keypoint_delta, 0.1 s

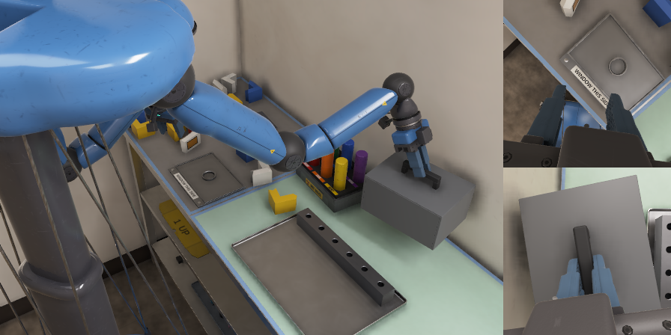R 412 836 1035, 33 88 -34, -72 0 -69, 16. L -267 892 1323, 12 94 32, 93 0 -36, 50. Base. Camera 1104, -2 62 79, 100 3 0

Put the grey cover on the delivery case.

R458479502510498523533498523 L498500500501499500501500500 B500500500
